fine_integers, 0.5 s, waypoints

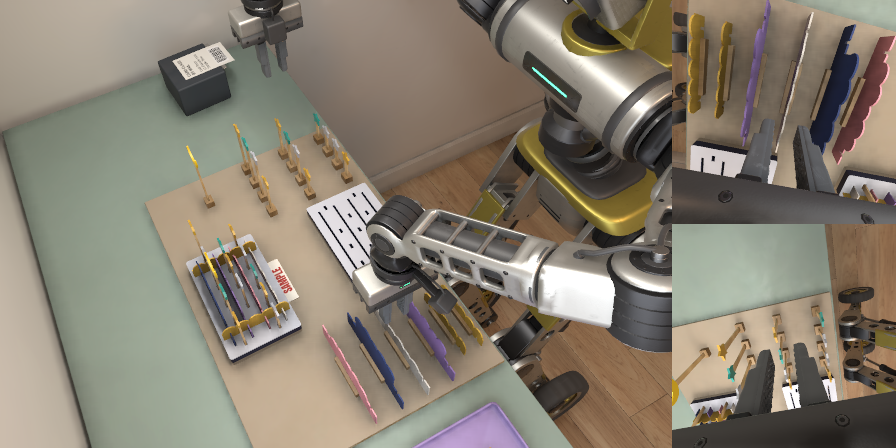R 398 -362 216, 0 1 -100, -100 0 0, 20. L 436 108 101, 0 0 -100, 100 0 0, 20. Base. Camera 684 481 920, -24 -55 -80, -88 47 -6
39808,-36157,21576,-22200,22191,70,2041,43568,10762,10117,22222,22186,43,2027,0,0,0

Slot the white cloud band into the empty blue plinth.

39819,-36156,21580,-22199,22189,73,2041,43849,10655,3703,22227,22193,38,2027,-3,3,2
